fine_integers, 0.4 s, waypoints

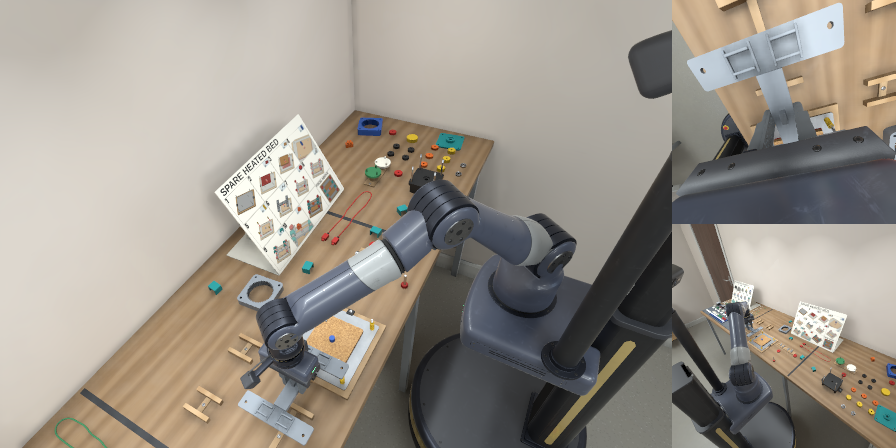R 424 491 909, 1 1 -100, 100 0 1, 29. Base. Camera 110 768 1753, 39 -60 -70, -87 -49 -6
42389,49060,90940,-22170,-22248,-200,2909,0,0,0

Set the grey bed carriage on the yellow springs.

42657,37396,90624,-22188,-22256,-150,0,0,-9,1
